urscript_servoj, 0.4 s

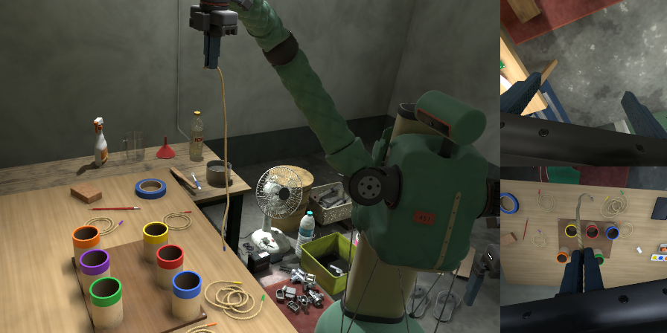R joints 20 142 -10 74 135 -115 21, 366 -755 584, 0 0 -100, 64 76 0, 5. L joints 117 15 -91 88 -64 97 -105, 707 -119 259, 0 0 -100, 0 100 0, 110. Torso joints 448. Camera 1350 -636 833, -89 0 -46, -5 99 9
servoj([0.3503, 2.4701, -0.1781, 1.2926, 2.3629, -2.0119, 0.3584]) # right
rq_move(245) # right
servoj([2.0455, 0.2622, -1.5856, 1.5395, -1.1132, 1.6892, -1.8396]) # left
rq_move(0) # left
set_torso([0.448])

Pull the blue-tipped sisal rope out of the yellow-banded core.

servoj([0.3522, 2.4688, -0.1795, 1.2949, 2.3616, -2.0107, 0.3590]) # right
rq_move(255) # right
